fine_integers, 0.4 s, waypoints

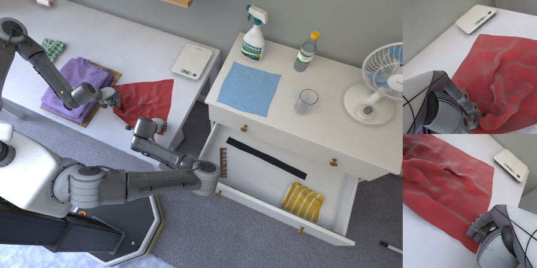R 476 -172 220, -24 -3 -97, 96 16 -24, 72, tips 11 7 134, 25 95 135, 6 94 135, -11 96 131. L 515 81 272, -17 1 -99, -98 3 17, 0, tips 18 -48 134, 28 -58 137, 6 -44 131, -11 -51 132. Base. Camera 145 -650 1413, 33 21 -92, 43 -90 -5
47646,-17175,21961,-19213,-22578,2708,7175,1139,662,13387,2494,9480,13544,629,9433,13548,-1135,9561,13149,51486,8075,27158,21027,-21674,-1926,0,1813,-4779,13359,2767,-5759,13677,576,-4351,13136,-1109,-5125,13153,0,0,0

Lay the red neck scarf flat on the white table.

47542,-17226,21770,-19183,-22507,2793,7273,1121,675,13387,2495,9556,13544,630,9636,13547,-1134,9578,13149,53200,8101,25162,21036,-21686,-1883,0,2302,-8515,11163,1777,-2980,12325,562,-3868,12770,-1108,-5169,13159,-11,12,2
